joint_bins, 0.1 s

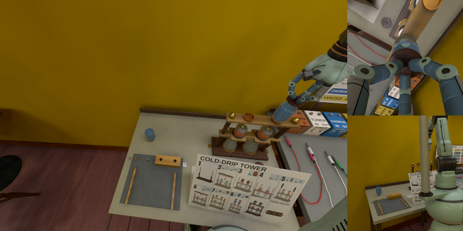R joints 23 11 84 4 78 -24, 440 -176 1169, -1 1 -100, 100 0 -1, 10, tips 0 -11 146, 12 7 146, -12 7 146. Torso joints 273. Base. Head 6 52. Camera 48 218 1516, 61 6 -79, 10 -99 0

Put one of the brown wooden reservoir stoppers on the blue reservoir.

127 127 132 127 123 129 15 128 128 128 128 128 128 128 128 128 128 128 128 128 128 128
